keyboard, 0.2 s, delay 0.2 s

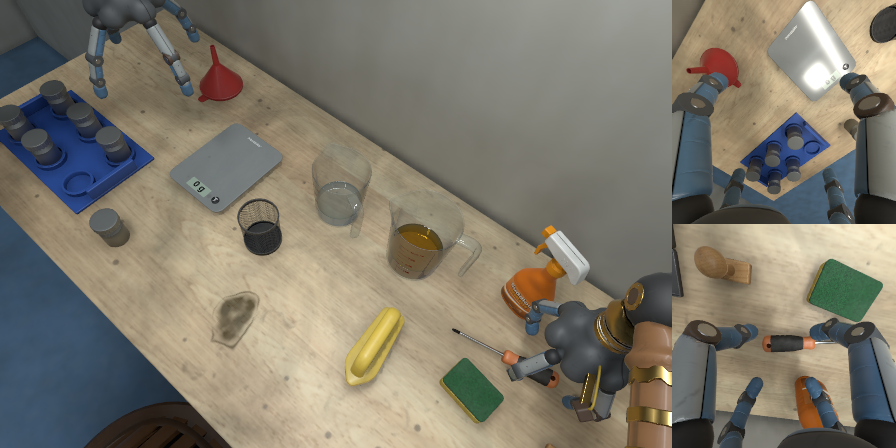R 404 742 166, 0 100 0, -27 0 96, 104, tips 0 -62 179, 62 0 179, 0 62 179, -62 0 179. L -341 578 700, 0 100 0, 77 0 -64, 195, tips 0 110 179, 110 0 179, 0 -110 179, -110 0 179. Camera 823, 4 86 51, 100 -4 0

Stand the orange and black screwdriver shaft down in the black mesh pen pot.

R> f11 x9 thumb 0 6 0 index -6 0 0 middle 0 -6 0 ring 6 0 0
